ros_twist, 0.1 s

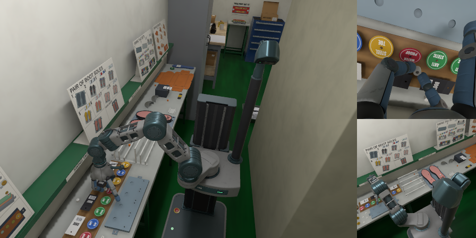R 316 -486 912, 4 2 -100, 87 -49 2, 12, tips 0 -15 157, 112 0 148, 0 16 157, -112 0 148. Base. Camera 967 -11 1855, -81 -15 -56, -21 98 5

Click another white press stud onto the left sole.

twist: {linear: {x: 0.006, y: 0.133, z: -0.003}, angular: {x: -0.02, y: 0.14, z: -1.20}}
gripper: {position: 0.000}
thumb: {thumb_x: 0.000, thumb_y: 0.000, thumb_z: 0.000}
index: {index_x: 0.000, index_y: 0.000, index_z: 0.000}
middle: {middle_x: 0.000, middle_y: -0.010, middle_z: -0.010}
ring: {ring_x: 0.026, ring_y: 0.000, ring_z: 0.017}
cmd_vel: {linear: {x: 0.000, y: 0.000}, angular: {z: 0.00}}
